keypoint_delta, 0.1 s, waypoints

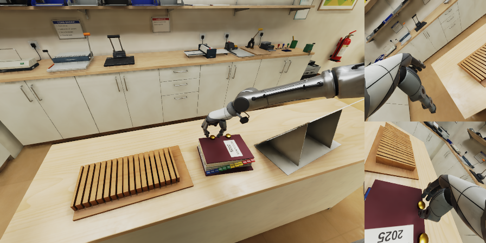R 147 492 530, 0 100 1, -95 0 31, 33, tips 15 26 134, 26 75 136, 7 75 135, -11 43 71. L -566 209 176, 0 100 0, 21 0 -98, 104, tips 9 10 133, 25 -112 135, 6 -113 135, -11 -113 131. Base. Head -12 38. Camera 587, 0 62 79, 100 0 0

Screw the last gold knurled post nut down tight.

R500500500498500526504500473t500500500i500500500m500500500r500500500 L502500500498499500499499501 B500500500 E497500
